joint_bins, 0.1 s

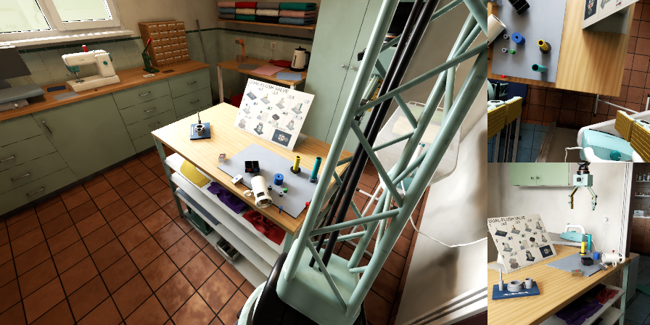R joints 79 18 103 0 59 -79, 163 -653 295, 0 0 -100, 0 -100 0, 167. Torso joints 82. Camera 37 146 642, 52 -57 -64, -74 -67 0

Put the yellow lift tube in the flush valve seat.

123 126 132 128 126 133 184 128
